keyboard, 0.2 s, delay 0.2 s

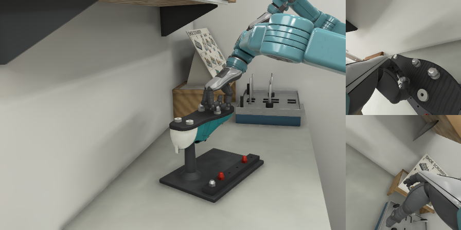R 335 117 1322, 0 100 0, -88 0 48, 96, tips 15 -12 123, 21 106 124, 4 106 125. L 124 275 958, 0 100 0, 88 0 47, 6, tips 18 -31 106, 18 -61 107, 6 -43 72. Base. Camera 470, -1 28 96, 100 5 0

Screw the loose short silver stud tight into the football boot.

L> a1 w1 e24 x6 middle 0 0 -2
